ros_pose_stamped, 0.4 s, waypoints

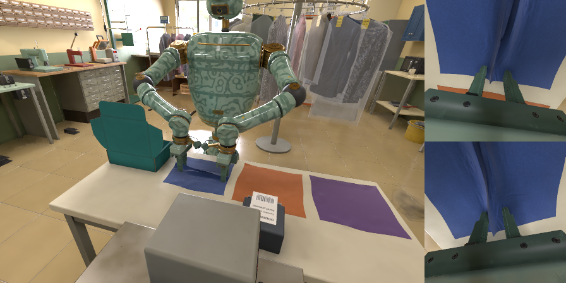R 471 -79 833, 0 0 -100, 100 -8 0, 27. L 488 113 833, 0 -1 -100, -100 8 0, 32. Base. Camera 1145 218 1328, -87 -21 -45, -25 97 2
right_pose: {position: {x: 0.4706, y: -0.0786, z: 0.8331}, orientation: {x: 0.734, y: 0.679, z: -0.001, w: 0.003}}
right_gripper: {position: 0.0268}
left_pose: {position: {x: 0.4878, y: 0.1129, z: 0.8333}, orientation: {x: 0.680, y: -0.733, z: 0.003, w: 0.003}}
left_gripper: {position: 0.0317}
base: {forward: 0.0000, left: 0.0000, turn_left: 0.000}

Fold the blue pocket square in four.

right_pose: {position: {x: 0.4716, y: -0.0818, z: 0.8302}, orientation: {x: 0.734, y: 0.679, z: -0.003, w: 0.004}}
right_gripper: {position: 0.0119}
left_pose: {position: {x: 0.4885, y: 0.1162, z: 0.8293}, orientation: {x: 0.680, y: -0.733, z: 0.004, w: 0.000}}
left_gripper: {position: 0.0144}
base: {forward: 0.0000, left: -0.0001, turn_left: 0.000}
